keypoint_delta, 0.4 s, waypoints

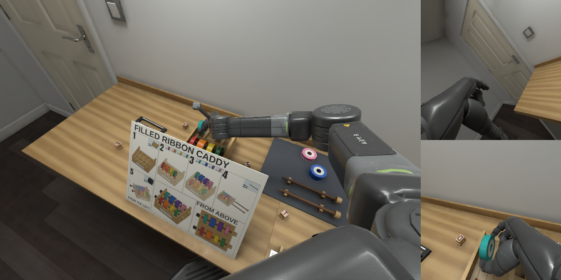R -29 592 570, -51 82 26, 45 0 89, 34, tips 14 13 125, 14 79 125, 7 45 63, -10 43 56, -22 41 51. L -622 335 172, -19 82 53, 28 57 -77, 72, tips 15 12 123, 15 -105 124, 6 -44 74, -10 -40 66, -22 -39 60. Base. Head -20 50. Camera 669, 0 77 64, 100 0 0

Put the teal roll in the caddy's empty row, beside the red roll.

R497509502504499515490499487t501515499i502484498m500500500r499500501l500500500 L500500500499497503501502496t500500500i500500501m500500500r500500500l500500500 B500500500
